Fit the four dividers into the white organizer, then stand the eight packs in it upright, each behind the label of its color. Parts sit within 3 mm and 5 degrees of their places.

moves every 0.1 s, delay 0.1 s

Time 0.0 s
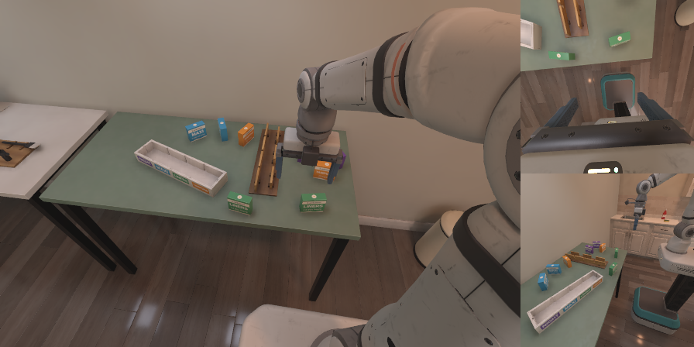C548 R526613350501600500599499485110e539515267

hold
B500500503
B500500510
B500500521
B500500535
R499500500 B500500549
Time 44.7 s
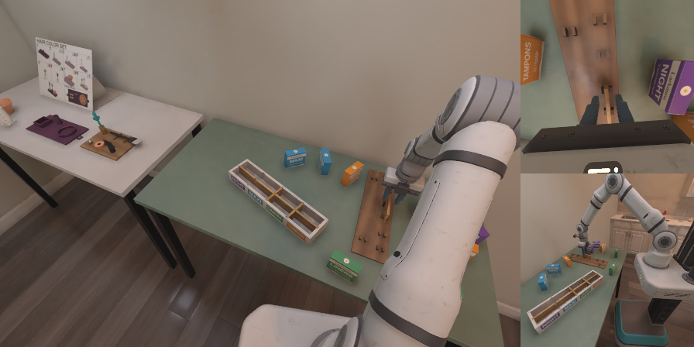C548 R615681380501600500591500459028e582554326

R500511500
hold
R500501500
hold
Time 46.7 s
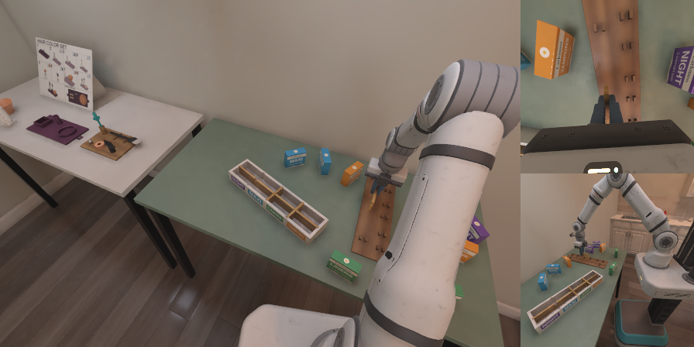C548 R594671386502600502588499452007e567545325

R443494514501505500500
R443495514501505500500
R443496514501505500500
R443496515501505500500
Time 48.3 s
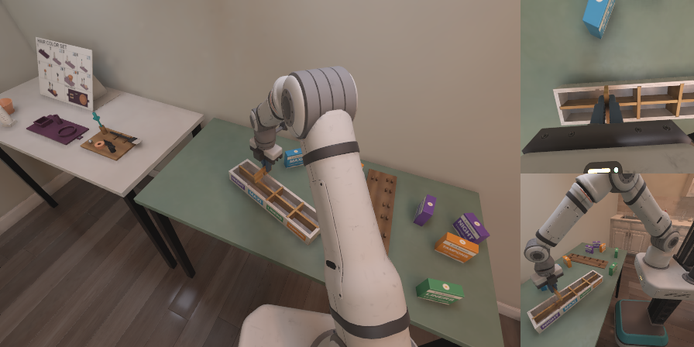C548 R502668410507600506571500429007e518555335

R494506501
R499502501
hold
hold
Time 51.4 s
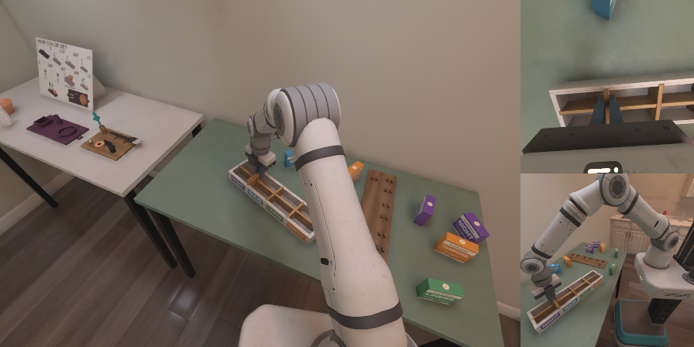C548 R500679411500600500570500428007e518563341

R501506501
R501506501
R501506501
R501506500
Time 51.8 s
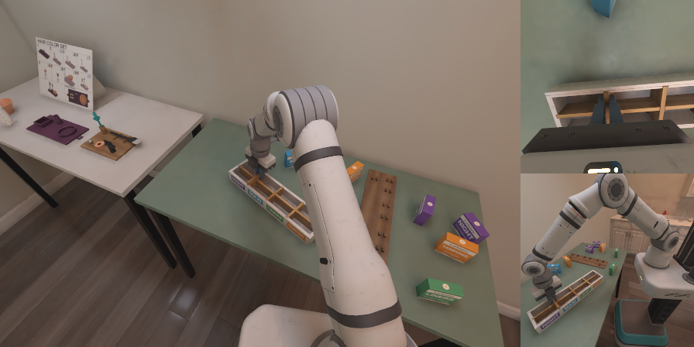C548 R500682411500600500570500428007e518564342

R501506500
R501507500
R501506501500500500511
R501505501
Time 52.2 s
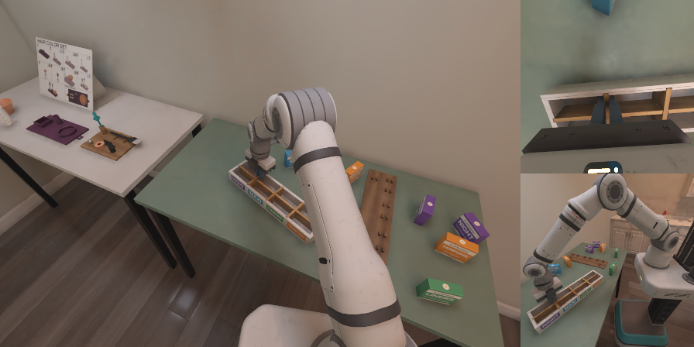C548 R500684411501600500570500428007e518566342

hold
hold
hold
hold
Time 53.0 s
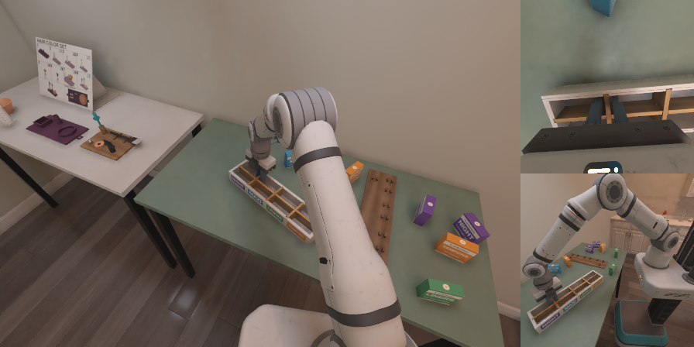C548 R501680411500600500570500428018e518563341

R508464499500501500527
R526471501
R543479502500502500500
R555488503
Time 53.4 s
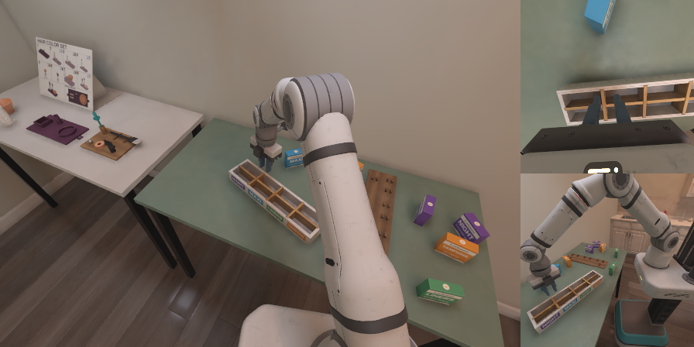C548 R510667412500600501569500427033e525555337

R558493502500502500500
R559498502
R559499503500502499500
R559500503500502499500
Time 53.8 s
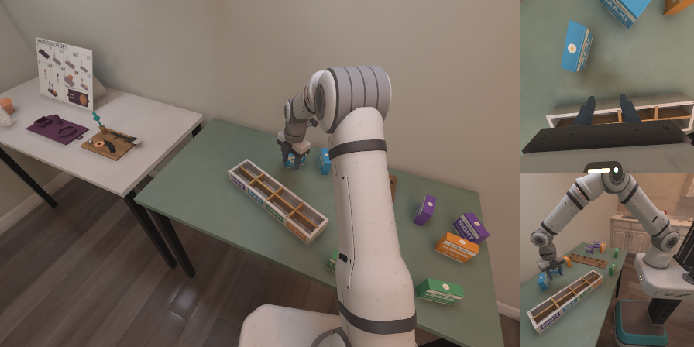C548 R534666412500600500567500426045e537553337

R559500503
R559500502500502500500
R559500503
R559501503500502500500
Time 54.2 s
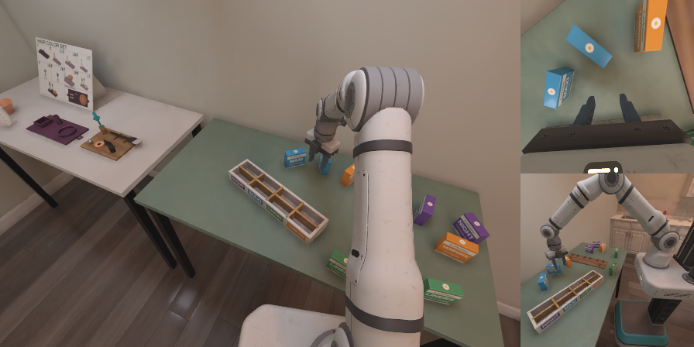C548 R559666413500600500565500424045e550554337

R559501503500502499500
R557502502500502499500
R553502502
R541503502501501500500
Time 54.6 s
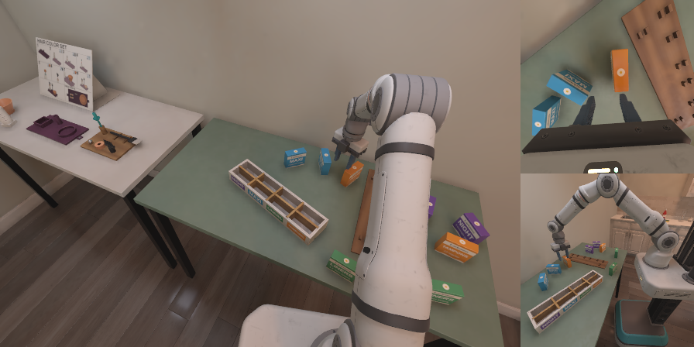C548 R583667414501600500563500422045e562558338

R528503502
R513502500500501499500
R504501500
R500500500
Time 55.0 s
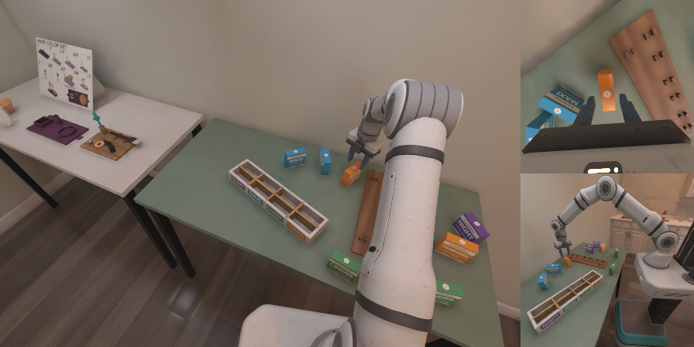C548 R590668414501600500562500422045e565561339

hold
hold
R501507500500499501500
R502515501500498501500
R503520501
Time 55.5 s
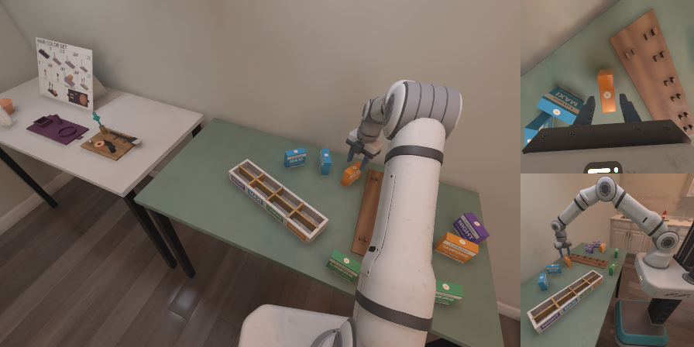C548 R591670415500600500563500423045e566562340

R501519500500499500490
R500514500
R500509500
R500504500
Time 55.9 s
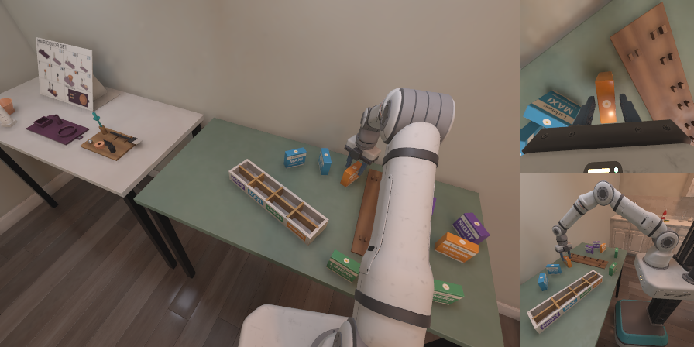C548 R591677415500600500564500423036e567566342

hold
hold
R500499500500500500493
hold
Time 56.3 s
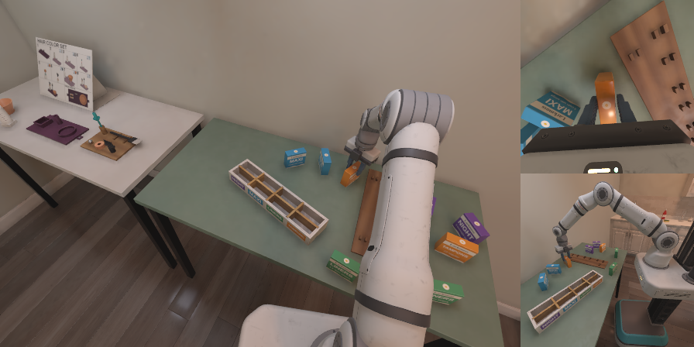C548 R591677415500600500564500423030e567566342

hold
hold
R500491499500504500500
R498483498500509500500
R494475493500514500500
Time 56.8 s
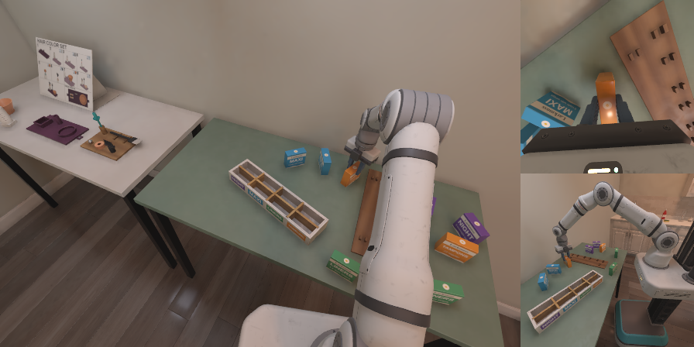C548 R591675414500600500561500421029e566564340

R489473488500517500500
R484474484500519500500
R481479481500519500500
R478484478500519501500
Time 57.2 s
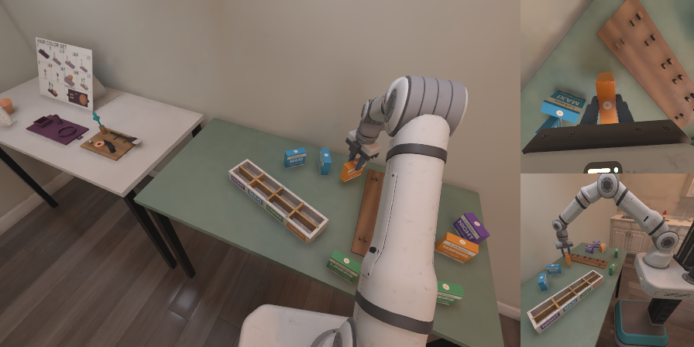C548 R586665410500600501540500408029e562553334

R477487477500519501500
R477490475499520500500
R476492475499520500500
R476494476500519500500
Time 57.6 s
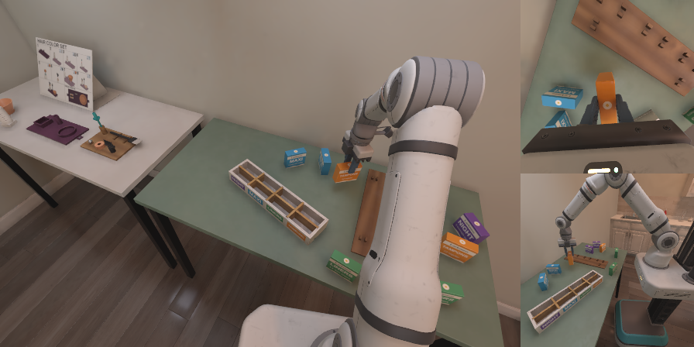C548 R576660400500600500513500401029e557544327

R476494476500519500500
R476496475500519500500
R475497475500519501500
R475498475500519501500
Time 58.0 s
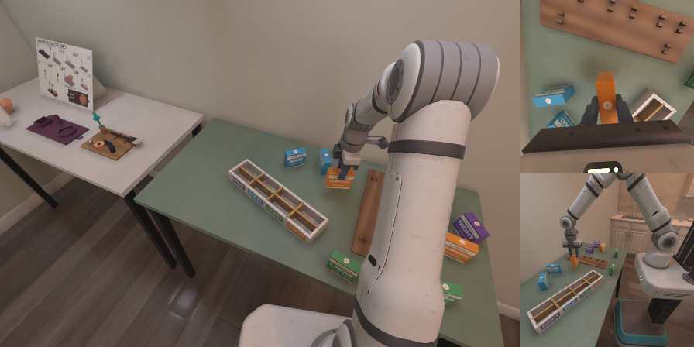C548 R566658390501600501485501401029e552537320

R476498475499520500500
R476499475499520500500
R476500475500519500500
R476500475500519500500
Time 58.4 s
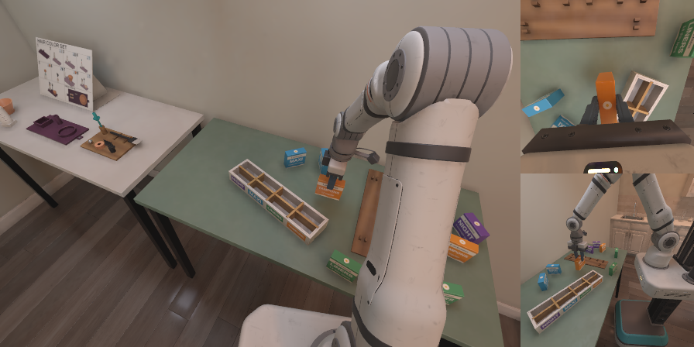C548 R556658380500600501458501409029e547532314

R476502475500519500500
R476504477500519501500
R479506479500517501500
R486509485499513500500
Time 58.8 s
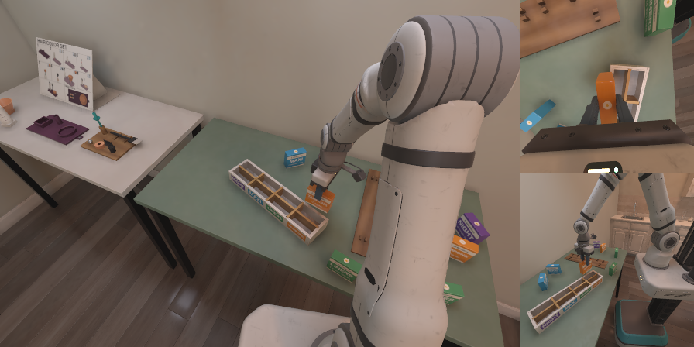C548 R546659370500600501435501424029e542529310

R493511492499507500500
R498508498500503500500
hold
hold
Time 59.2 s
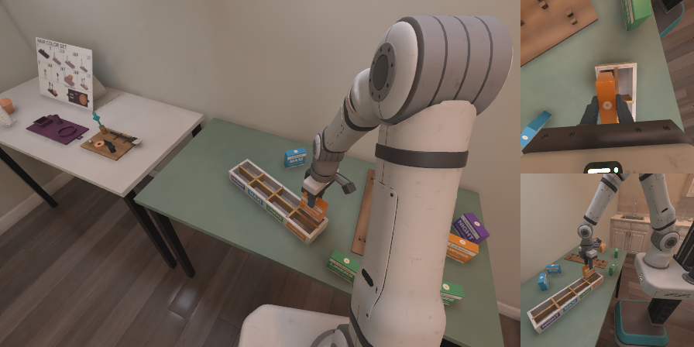C548 R543663367501600501428501430029e541530311

R500500500
hold
hold
hold
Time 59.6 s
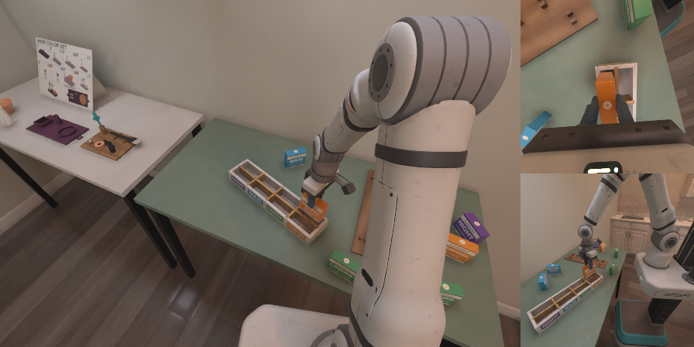C548 R543663367501600501428501430029e541530311

R500504499
R499509498499500501500
R499516498
R500521499
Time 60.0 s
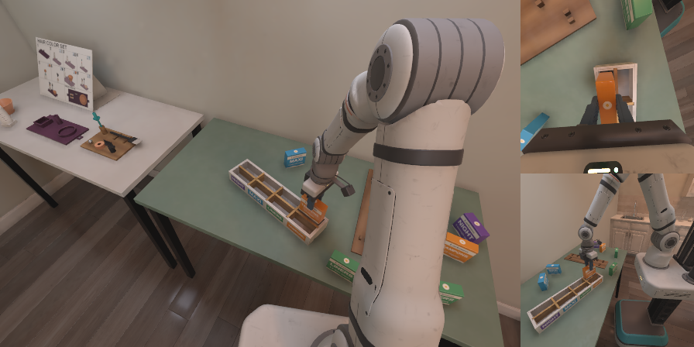C548 R543666367500600500428500430029e542531314

R500524499
R500521500
R500515500
R500509500500500500505
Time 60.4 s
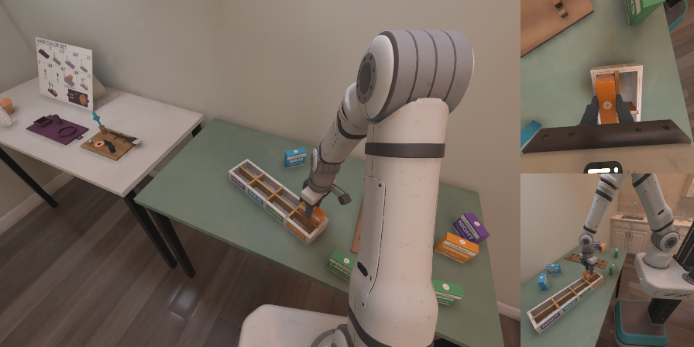C548 R543675367500600500428500430029e542536320

R500504500
hold
hold
hold
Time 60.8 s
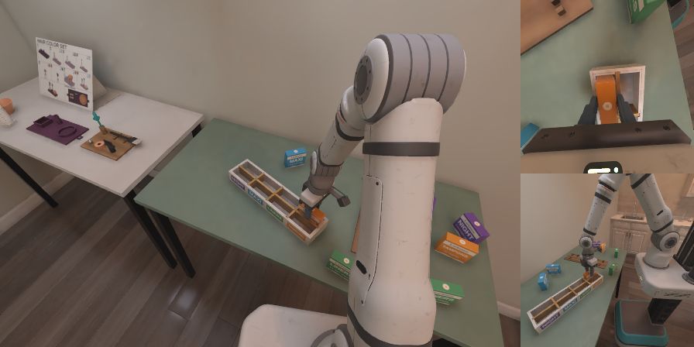C548 R543676367500600500428500430034e542537321

hold
R500487500
R500475500
R502470498
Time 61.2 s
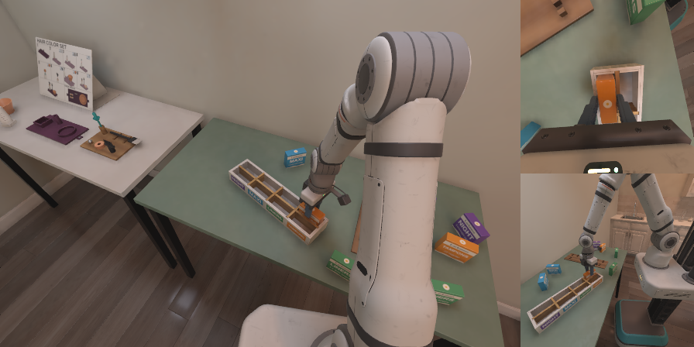C548 R543671367500600500428500430034e542534317

R506475494500498500511
R520484485500496500500
R534491475500493500500
R543495467500492500500
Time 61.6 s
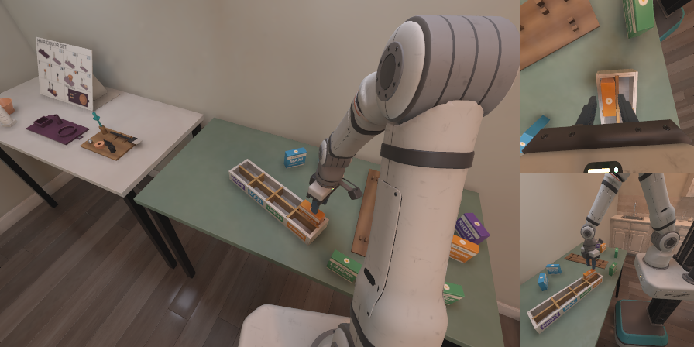C548 R550664361500600500432500426045e545528309

R546497465500491500500
R547499464500491499500
R547499463500490499500
R547499463500490499500
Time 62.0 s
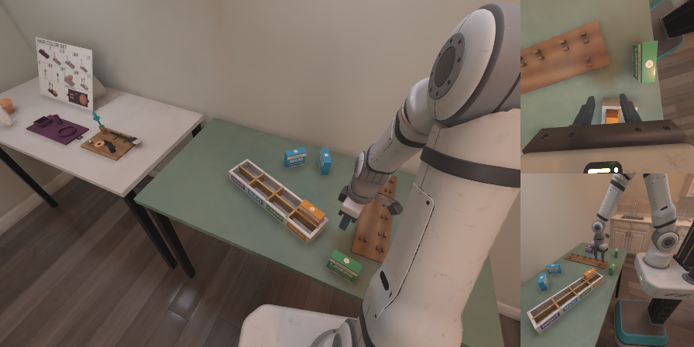C548 R569663346500600501443500418045e554525300

R547500464500491499500
R548500464500491499500
R548500464499491499500
R548501463499490499500
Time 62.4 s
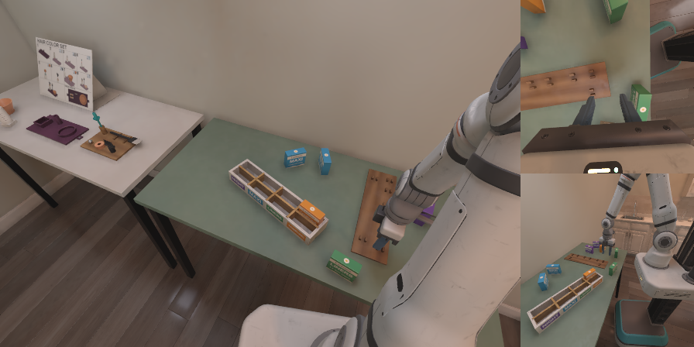C548 R589663331500600501454501411045e563523292

R548502464500490499500
R548503464500491499500
R547503464500491499500
R546505465499491499500
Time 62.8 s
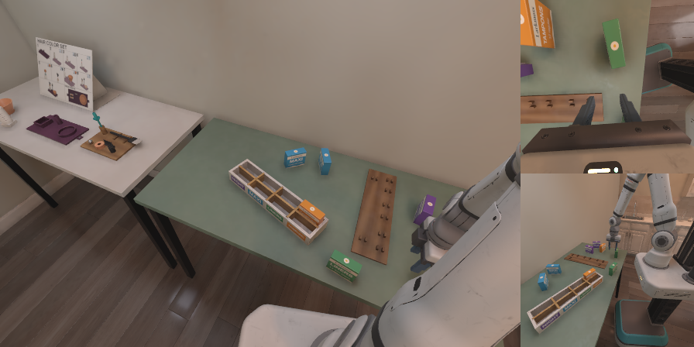C548 R608664315500600501466501406045e573524286

R543507468499491499500
R533510476499493500500
R521510485500495500500
R510507493
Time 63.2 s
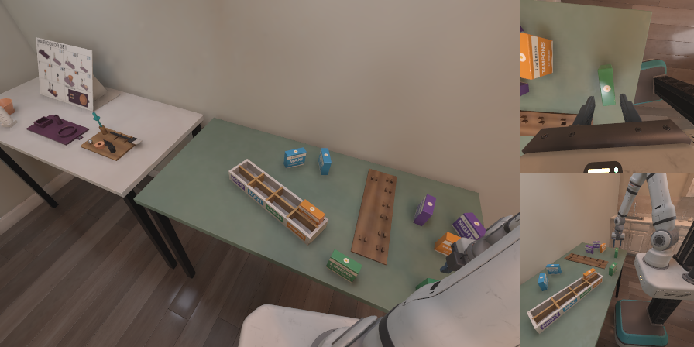C548 R621667305500600501476501403045e583527283

hold
hold
hold
hold
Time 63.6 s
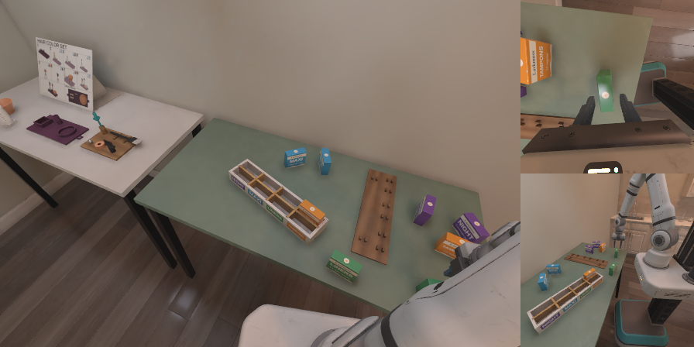C548 R622668304500600501477501403045e584527282

R501508501499501500500
R502515502
R502519502
R501518501500501499490
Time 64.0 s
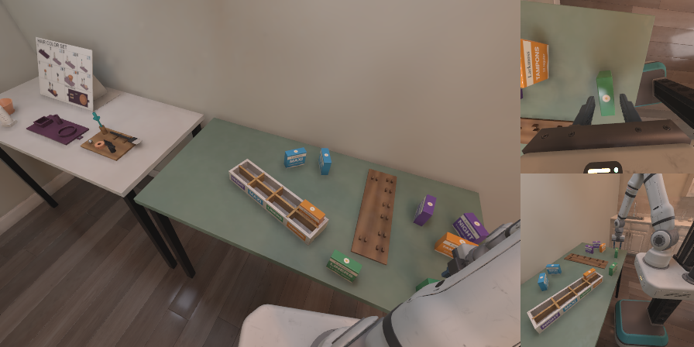C548 R623673305500600500476500403045e588530285

R500514500
R500509501
R500504500
hold
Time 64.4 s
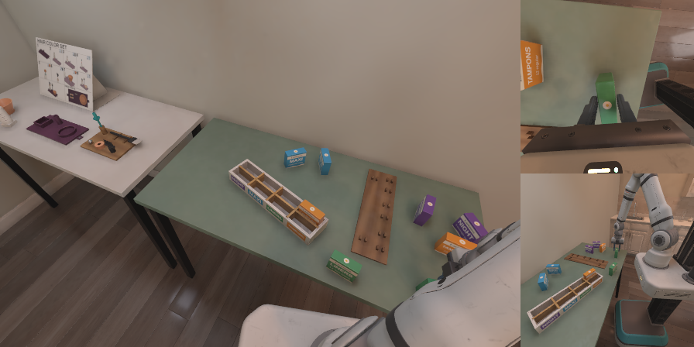C548 R623677305501600500475500403035e591533287

R500500500
R500500500500500500493
hold
hold
hold
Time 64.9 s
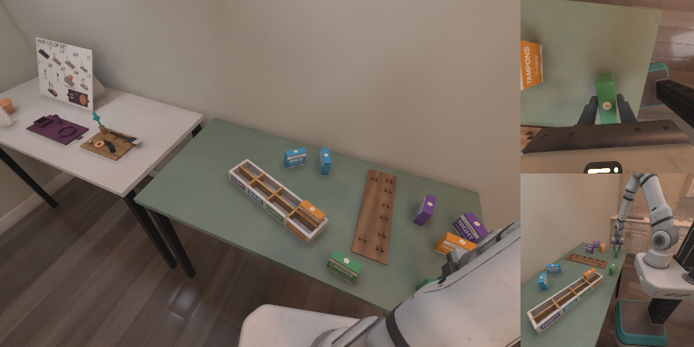C548 R623677305501600500475500403030e591533287

R500500500500500500497
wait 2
R498487502500501500500
R495473505500503500500
R485462512500505500500
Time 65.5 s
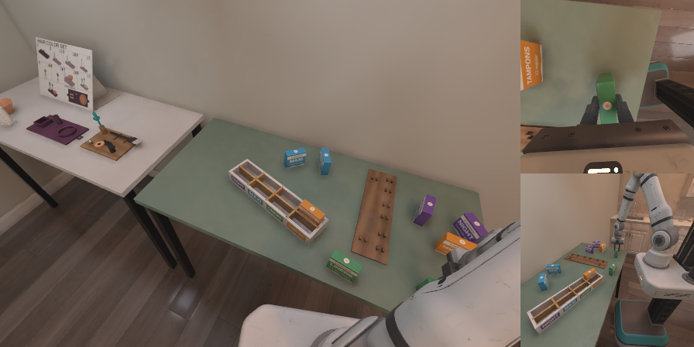C548 R622674305501600500474500403029e586530285

R475460519500506500500
R466465527500506500500
R461472531500506501500
R458479534500507501500
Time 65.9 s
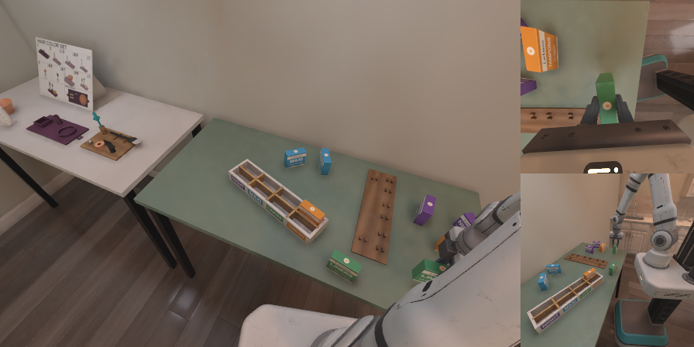C548 R611659314501600500466500406029e570522283

R456484535500507501500
R455487536500507501500
R455490536501506501500
R455492536501506500500
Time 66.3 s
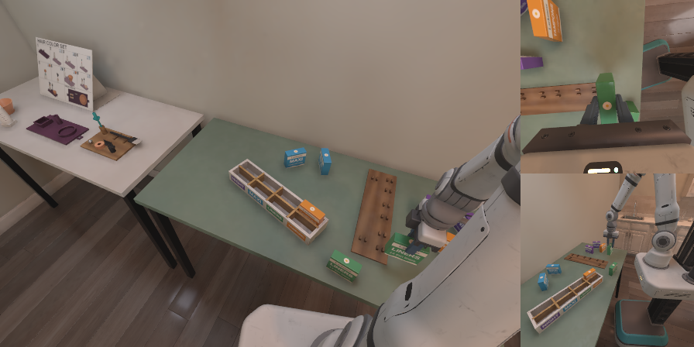C548 R594652329501600499457500410029e559520284

R454494536500507500500
R454495537500507501500
R454497538500507501500
R454498537500507501500
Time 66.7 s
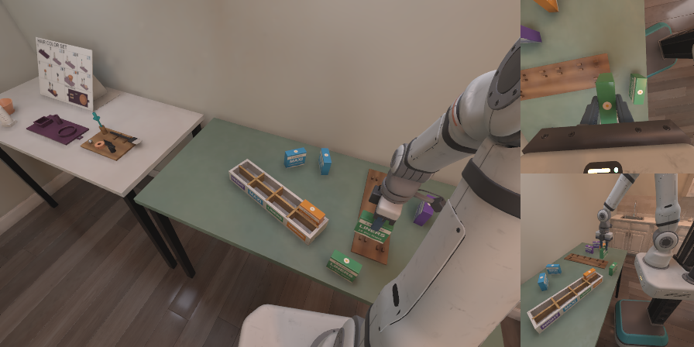C548 R575650344501600499449500414029e552520290

R453498537501507501500
R454499537501506501500
R454500537500506501500
R454501538500507501500
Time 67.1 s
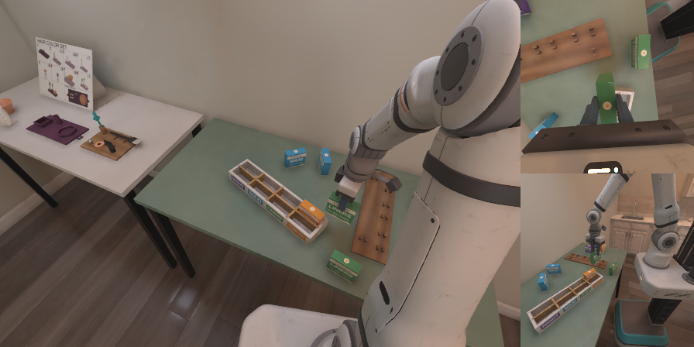C548 R556649359501600499441500419029e545523298

R454502538500507500500
R454503537501507500500
R455504536501506501500
R460506532500506501500
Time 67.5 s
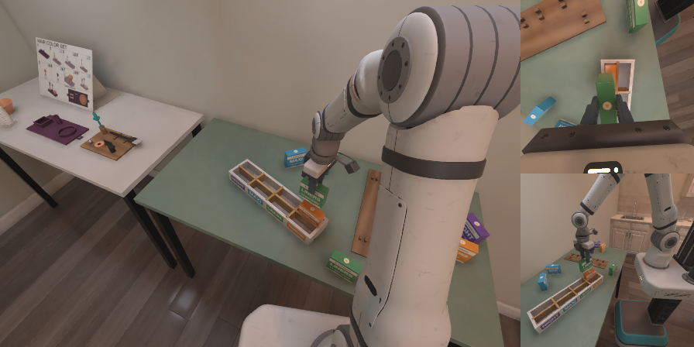C548 R537649375501600499433500426029e538528308

R468510526500505501500
R480519516500503500500
R492526507
R498527501
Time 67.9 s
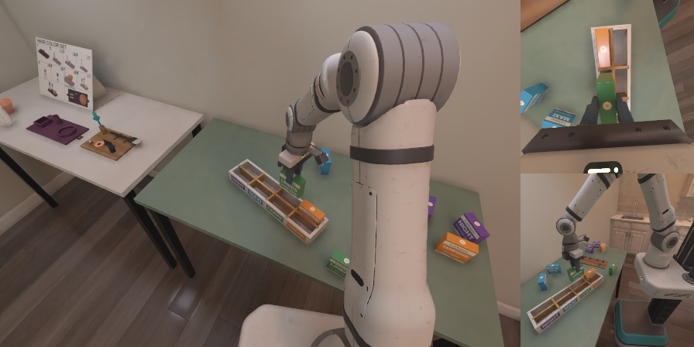C548 R526655384501600499429500430029e533534318

R500522500
R500513499
hold
hold
